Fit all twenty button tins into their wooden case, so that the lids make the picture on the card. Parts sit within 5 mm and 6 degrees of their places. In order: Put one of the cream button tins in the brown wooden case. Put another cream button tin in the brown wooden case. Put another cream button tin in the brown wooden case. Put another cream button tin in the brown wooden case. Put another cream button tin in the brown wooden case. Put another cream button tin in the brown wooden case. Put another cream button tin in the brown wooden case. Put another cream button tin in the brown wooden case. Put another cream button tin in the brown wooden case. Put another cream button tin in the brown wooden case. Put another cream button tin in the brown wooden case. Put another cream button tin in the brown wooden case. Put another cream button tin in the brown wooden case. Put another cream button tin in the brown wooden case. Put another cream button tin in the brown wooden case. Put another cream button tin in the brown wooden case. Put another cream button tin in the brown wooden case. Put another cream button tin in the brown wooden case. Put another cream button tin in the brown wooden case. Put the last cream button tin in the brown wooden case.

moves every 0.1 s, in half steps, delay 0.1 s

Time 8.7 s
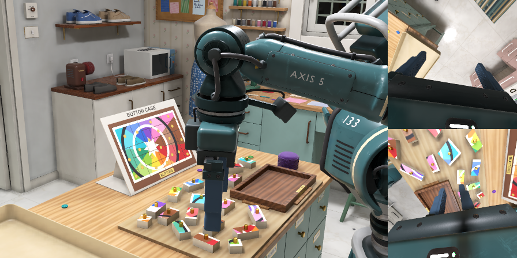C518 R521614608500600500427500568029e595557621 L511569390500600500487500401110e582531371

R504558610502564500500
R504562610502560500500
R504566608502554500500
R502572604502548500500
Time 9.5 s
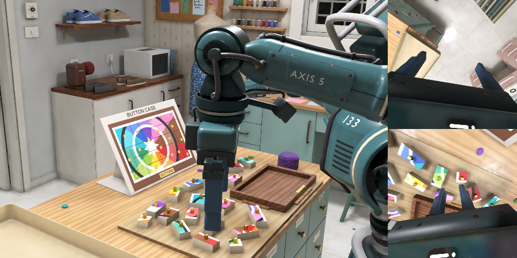C518 R523644653501600500498500600029e588569621 L511569390500600500487500401110e582531371

R495552518
R496526504
hold
hold
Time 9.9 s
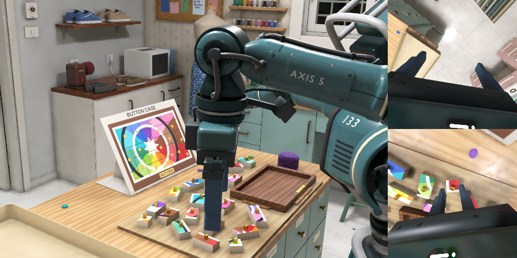C518 R523656658500600500501500600029e582576618 L511569390500600500487500401110e582531371

R498500500
hold
hold
R506506500500502498500
R512514500
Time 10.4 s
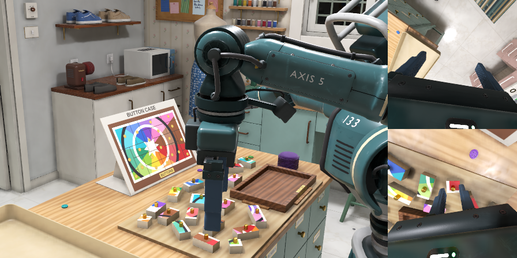C518 R523656658500600500500500600029e582576618 L511569390500600500487500401110e582531371

R512524500
R508532500
R504532500502500500500
R502528500502500500470
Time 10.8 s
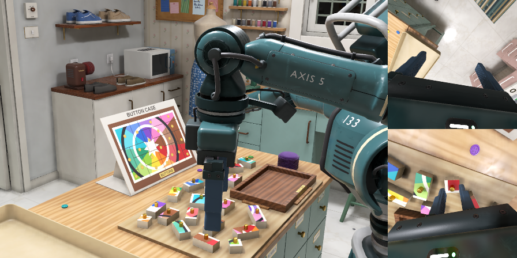C518 R525661658501600500501500600029e582578618 L511569390500600500487500401110e582531371

hold
R500504500
R498500500
hold
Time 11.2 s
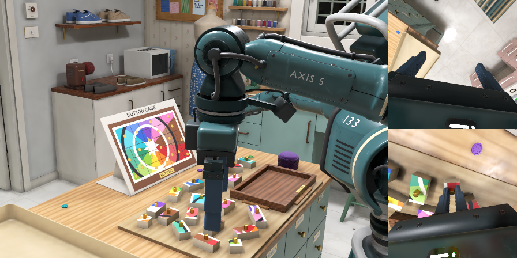C518 R525664658501600501501499600011e581580618 L511569390500600500487500401110e582531371

hold
R500496500
R500478500
R504456498
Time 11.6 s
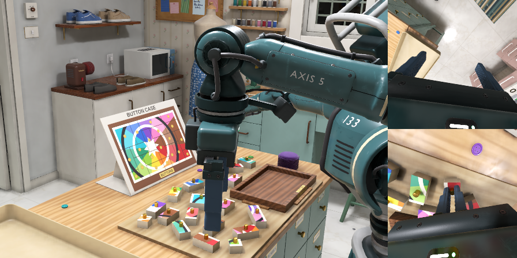C518 R525664658501600501501499600010e581579618 L511569390500600500487500401110e582531371

R520436495498496498500
R542430494498492498500
R576450489498478500500
R609476482498464500500
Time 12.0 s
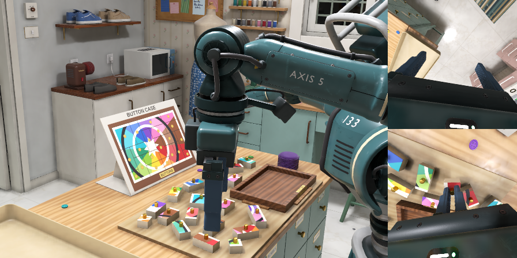C518 R529652657501600501498499600010e591572622 L511569390500600500487500401110e582531371

R623492479498452500500
R625500477498444500500
R625504477498438498500
R623504479498434500500e625544475
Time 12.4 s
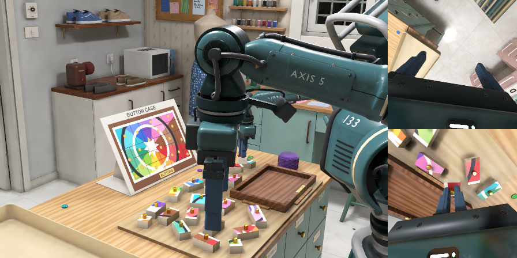C518 R554648654500600501466499594010e621574625 L511569390500600500487500401110e582531371

R623502479498434500500
R625504479498436500500
R627502481498440498500e608526444
R625504481498444500500e600518438
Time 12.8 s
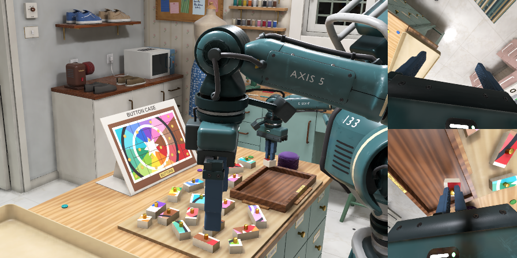C518 R580648650500600501426499568010e648582618 L511569390500600500487500401110e582531371

R617510482498454500500e591506435
R607518484500466500500e572500441
R572526489500480498500e546504458
R540530494500492498500
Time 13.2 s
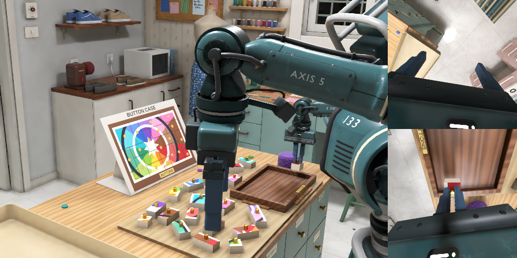C518 R606650646500600501408500539010e667584604 L511569390500600500487500401110e582531371

R516520499
hold
hold
R500500500
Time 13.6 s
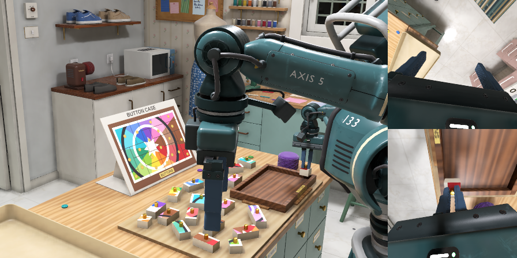C518 R611654645501600501406501535010e670585601 L511569390500600500487500401110e582531371

hold
R498500506
R498500510502500500500
hold
R500502504
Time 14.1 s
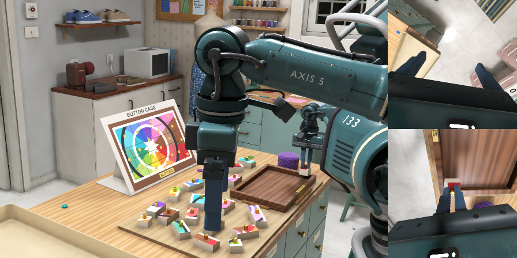C518 R611654647501600501406501535010e670585602 L511569390500600500487500401110e582531371

R500512502
R500526500
R502530500
R504528502e498510500
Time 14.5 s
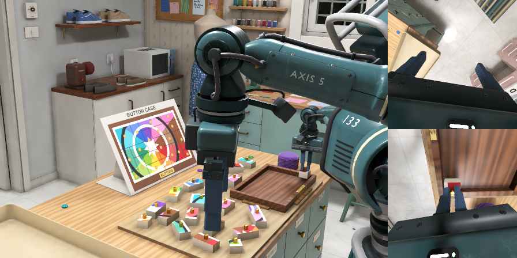C518 R611658647501600501406501535010e669585602 L511569390500600500487500401110e582531371

R504520500e498510500
R502512500500500498510
hold
R500502500500500500500
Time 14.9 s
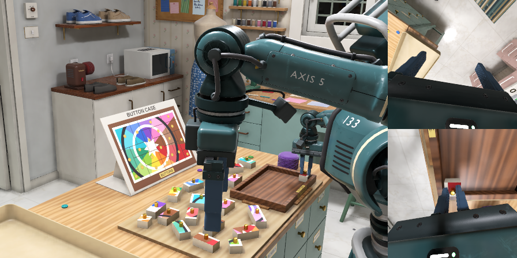C518 R611661647502600502406501535020e668587603 L511569390500600500487500401110e582531371

hold
R500500500500500500510
R500484498
R492466492
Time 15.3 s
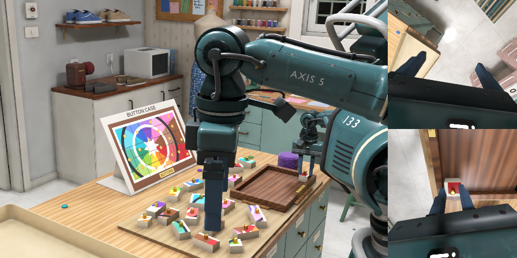C518 R611661647502600502406501535030e669586603 L511569390500600500487500401110e582531371

R473466465500502500500e502496498
R450476438500506500500e494504504
R431488417500510500500e488504512
R422496405500514498500e473502525
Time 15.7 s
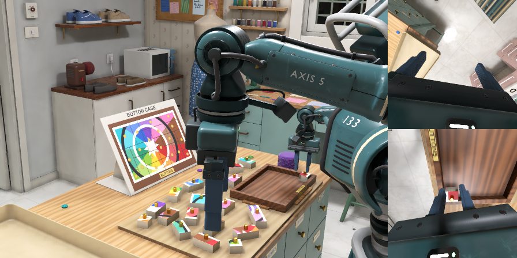C518 R604654638502600502407501538030e669586602 L511569390500600500487499401110e582531371

R418498399498516498500e461504535
R416498399498516500500e448504542
R418498399498518500500
R418498403500520500500e412470561
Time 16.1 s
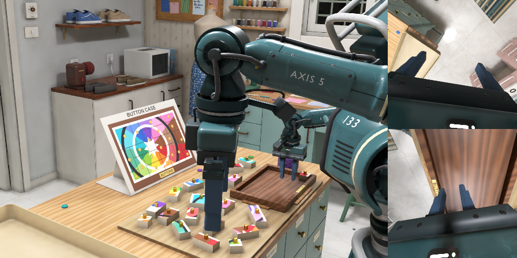C518 R586654616502600502412501548030e661586609 L511569390500600500487500401110e582531371

R418498403500522500500e383448566
R420500401500522500500e362446559
R418500399500522500500e348462544
R416500401500522500500
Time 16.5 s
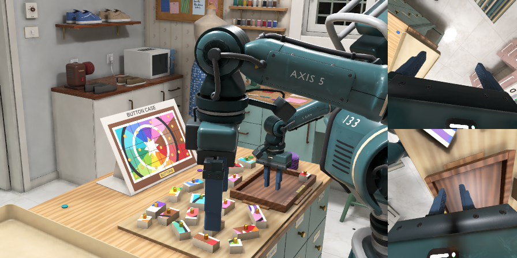C518 R568654594502600502421500561030e636577622 L511569390500600499486499401110e582531371

R416498403500524500500
R416498403500524500500
R416498403500522502500
R416500401500520502500
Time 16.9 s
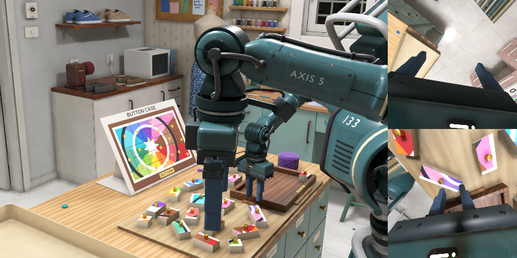C518 R552654575502600501431500572030e601572624 L511569390500600499487499401110e582531371

R416500401500520502500e362494439
R414498401500518502500e373496427
R414496401500516502500e387502420
R418500401500514502500e399508414
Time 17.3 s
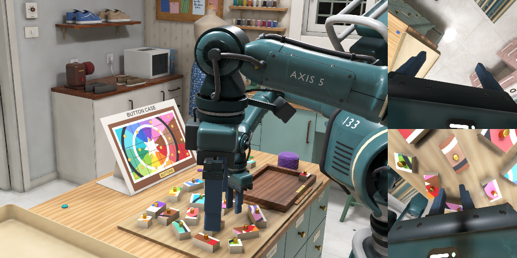C518 R532654550501600501443500582030e571571612 L511569390500600500487499401110e582531372

R421504407500512502500e415510415
R427508415500510502500
R446516440500506502500
R467520467
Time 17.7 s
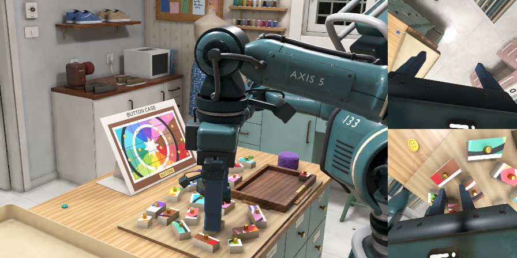C518 R516656530501600501450500587030e552573593 L511569390500600500487499401110e582531371

R484514487
hold
hold
hold
hold
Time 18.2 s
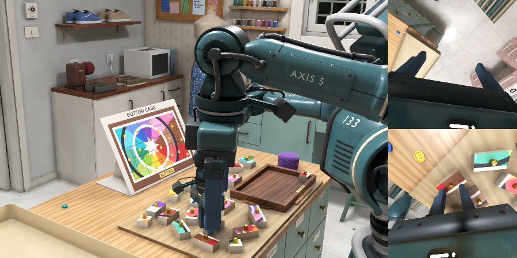C518 R514658528501600501451500587030e549575588 L511569390500600500486500401110e582531371

hold
hold
R500500502
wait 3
R500512496
R502524494
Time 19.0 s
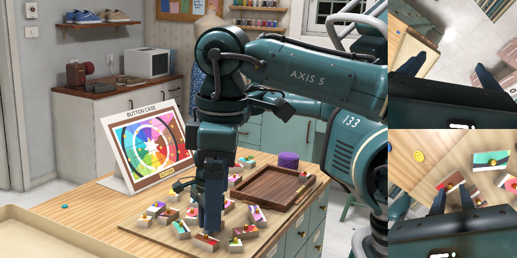C518 R514658528501600501451500587030e549575588 L511569390500600500487500401110e582531371

R502530496
R500526498498502502470
R500514500
R500504500500500500500
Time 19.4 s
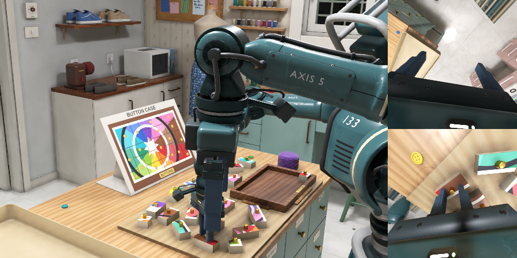C518 R514664527500600500451500587022e548578587 L511569390500600500487500401110e582531371

R500500500
hold
hold
R500496500
R500476500
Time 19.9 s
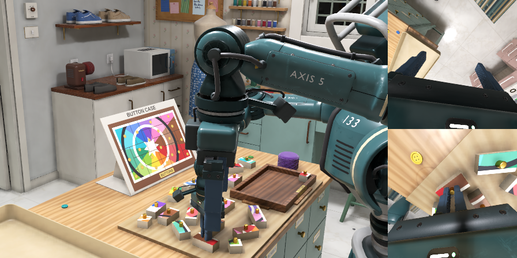C518 R514664527500600500451500587010e548579587 L511569390500600500487500401110e582531371

R502450502
R513428517
R527422537
R547444570e553460568
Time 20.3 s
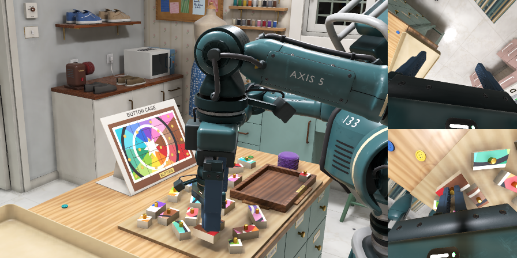C518 R515654528500600500451500587010e550574590 L511569390500600500487500401110e582531371

R566472595500498498500
R576490607
R578498611
R578502613500498498500
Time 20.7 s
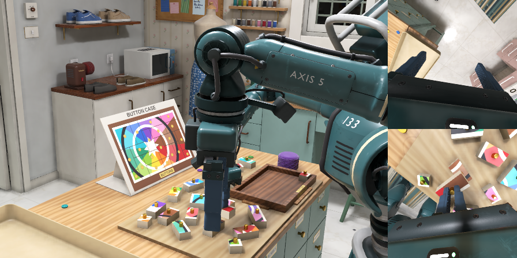C518 R527646547500600500450500587010e566568608 L511569390500600500486500401110e582531372

R580502611e630504565
R578502611
R576502611500498500500
R578502611
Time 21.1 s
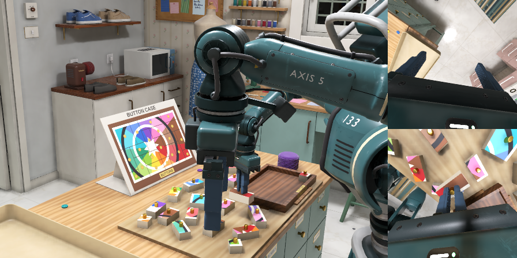C518 R542646568500600500450500586010e594569623 L511569390500600500486500401110e582530371

R576500609500498498500
R576502609500498498500
R574502611502498500500e635532475
R576502613502498500500
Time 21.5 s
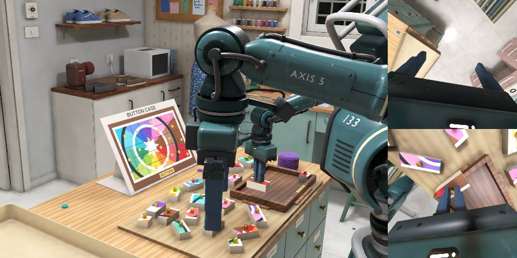C518 R560646596501600501448500586010e627575625 L511569390500600500487500401110e582530371

R574502611500498500500
R576502611e584518461
R574500613502498500500e565514464
R574500613e553510468
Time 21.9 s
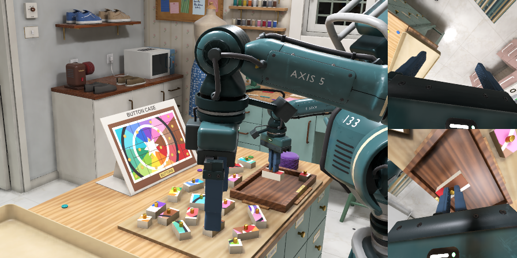C518 R576646620501600501447500585010e650580617 L511569390500600500487500401110e582531371

R574502611502498500500e537506475
R570508607e523500485
R562516596e508500494
R543526570e502502498
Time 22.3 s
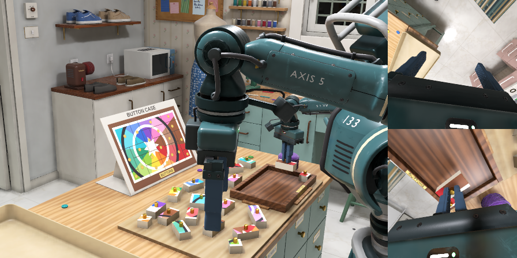C518 R593647644501600501446500584010e659581611 L511569390500600500487500401110e582531371

R525530539
R509520516
hold
R498500500
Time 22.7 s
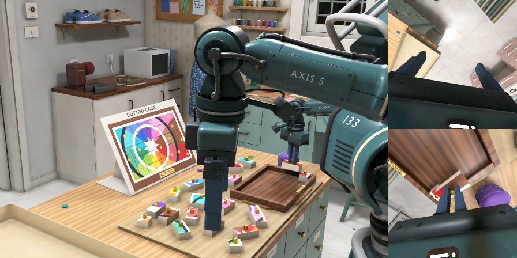C518 R599652654502600502446499584010e659582611 L511569390500600500487500401110e582531371

R498500500
hold
hold
R498514500
R498530500
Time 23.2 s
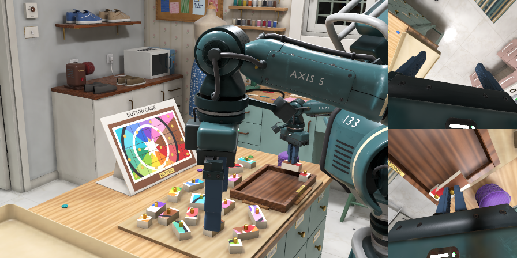C518 R599652654502600502446499584010e659582611 L511569390500600500487500401110e582531371

R500536500
R502534500
R504522498
R506510498
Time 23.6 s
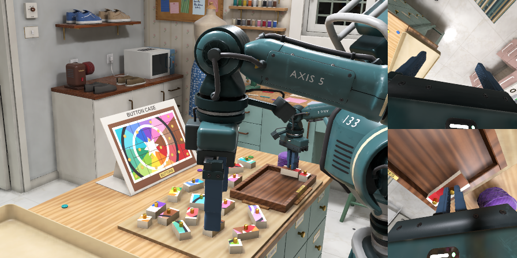C518 R599659654502600502446499584010e658582612 L511569390500600500487500401110e582531371

R508504498e506510494
R506502496e506510494
R502502498e502502498
hold
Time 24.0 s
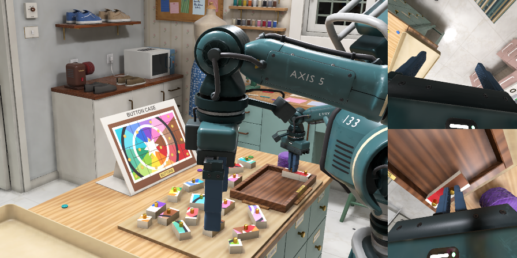C518 R601661654501600502446499584010e659583611 L511569390500600500487500401110e582531371

hold
R500500500
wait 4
R500500498
hold
hold
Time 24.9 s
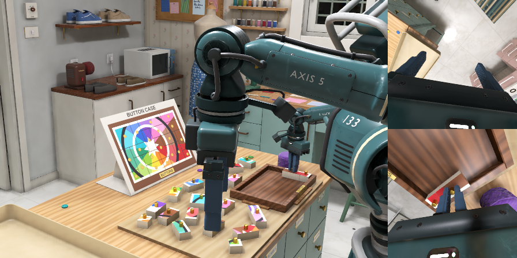C518 R601661653501600502446499584010e659583611 L511569390500600500487500401110e582530371

hold
R502500500500500500511
hold
R500500500
hold
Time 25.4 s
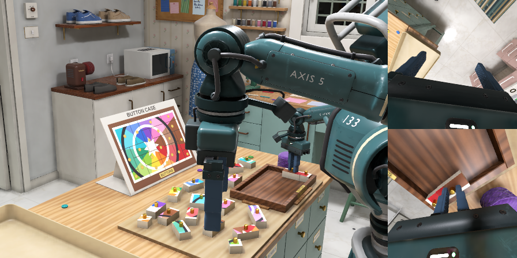C518 R601661653501600502446499584016e659583611 L511569390500600500487500401110e582530371

R500492500500500500509
R500476500
R486468503
R460472510500502500500
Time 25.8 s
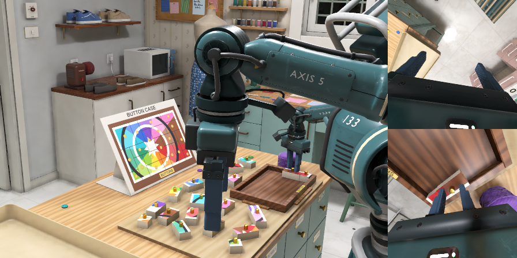C518 R601658653501600502446499584030e659582611 L511569390500600500487500401110e582530371

R429480521500506500500e447496534
R405490528500512500500e416494547
R391496532500514500500e398488548
R387498532500516500500
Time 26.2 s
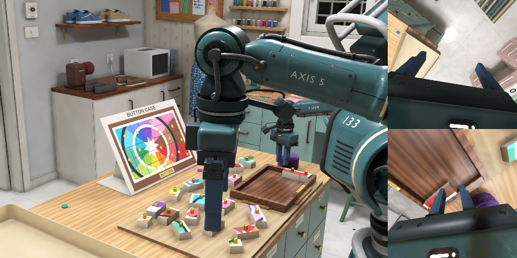C518 R587654657501600502450499587030e648581618 L511569390500600500487500401110e582531371

R387496534500518500500
R387496534502518500500
R391500532502514500500
R401504530502510502500
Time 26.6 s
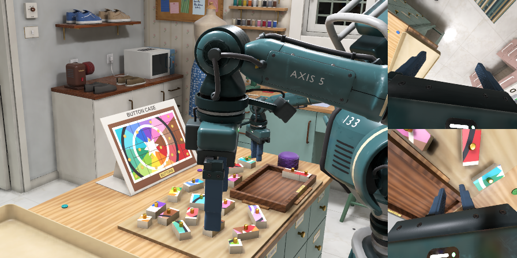C518 R562654664502600501461500592030e622574625 L511569390500600500487499401110e582531371

R421510523502508502500
R449516516
R474516509
hold
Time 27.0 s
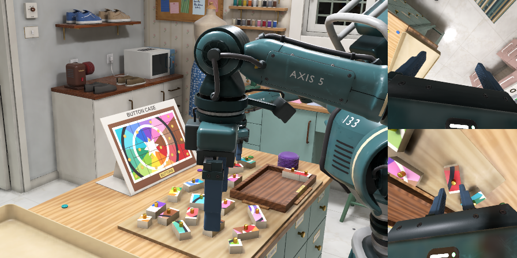C518 R545657668502600501467500594030e599573624 L511569390500600500487500401110e582531371

hold
R500500500
hold
hold
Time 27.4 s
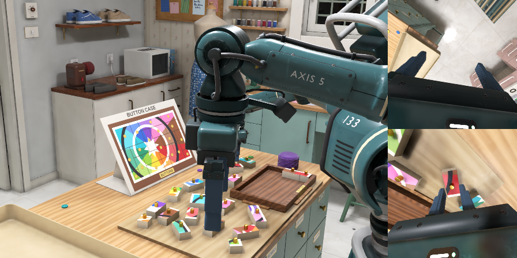C518 R544658668501600501467499594030e597574624 L511569390500600500487500401110e582531371

R502512500
R502526500
R500530500
R500526500500500500469
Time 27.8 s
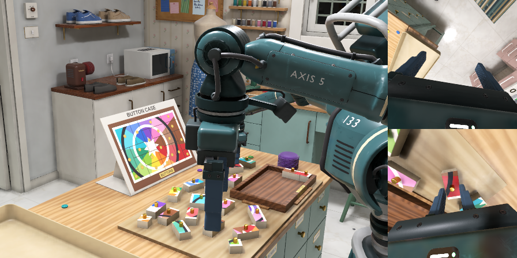C518 R544661668501600501467499594030e596575623 L511569390500600500487500401110e582531371

R500514500
hold
R500500500
hold
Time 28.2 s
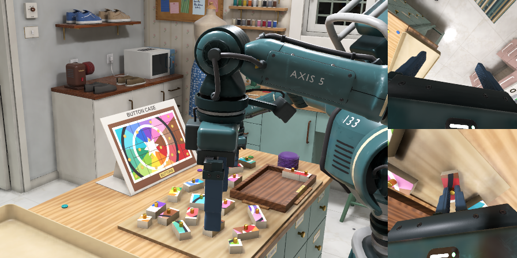C518 R544664668501600501467500594011e595577623 L511569390500600500487500401110e582531371

hold
R502498500
R502480500
R502460498498500500500
R510438492498502500500
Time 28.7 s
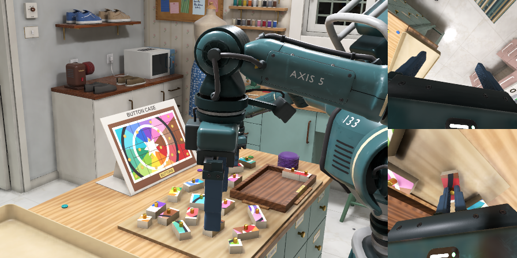C518 R544662668501600501467499594010e596576623 L511569390500600500487500401110e582531371

R527428487500506500500
R555440472498516500500
R582462459498528500500
R598484452498540500500
